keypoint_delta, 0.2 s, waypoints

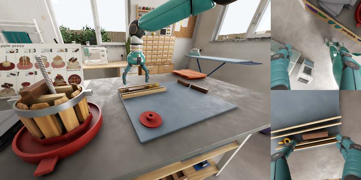R 4 170 471, -1 100 1, -98 0 -20, 108, tips 0 -63 146, 12 62 147, -12 63 147. L -402 -110 -232, 0 100 0, 74 0 67, 126, tips 0 75 145, 12 -74 147, -12 -74 147. Base. Head -42 26. Camera 1071, 0 44 90, 100 0 0

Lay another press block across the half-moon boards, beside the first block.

R500500500504500501495500499t500501500i500499500m500512496 L500500500 B500500500 E500500
